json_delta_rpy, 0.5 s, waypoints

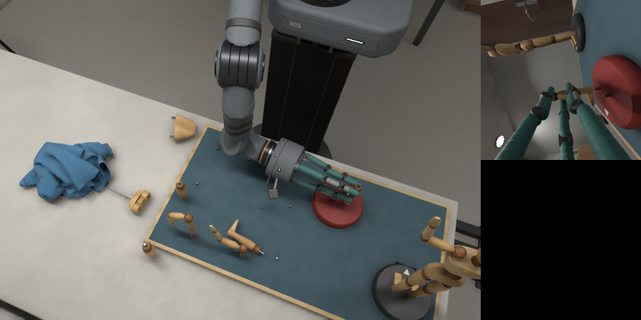R 375 212 123, 10 99 -3, 52 -7 -85, 29. Base. Camera 798 92 891, -46 -17 -87, -37 93 1

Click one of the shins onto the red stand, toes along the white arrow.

{"arm": {"position": {"x": -1.5, "y": -0.2, "z": -9.7}, "rotation": {"roll": 0.0, "pitch": 0.0, "yaw": -0.5}, "grip": 0.00}}
